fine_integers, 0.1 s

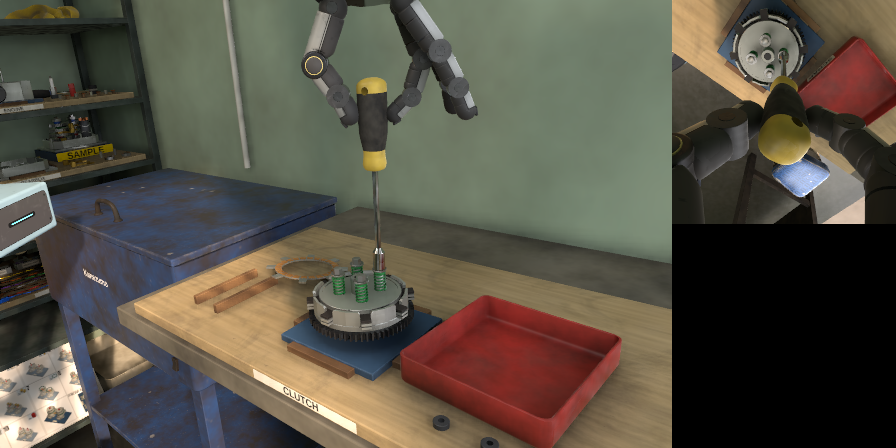R 727 4 307, 0 -1 -100, 100 -3 0, 28, tips 0 -26 175, 30 94 176, 0 25 178, -30 99 175. Camera 723 -590 371, -7 94 -32, 100 5 -7
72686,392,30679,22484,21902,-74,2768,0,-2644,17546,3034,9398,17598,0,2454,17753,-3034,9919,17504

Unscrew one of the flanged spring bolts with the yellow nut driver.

72681,434,30668,17727,25888,-56,1273,0,-1296,17137,3034,9407,17590,0,371,17015,-3034,9900,17516
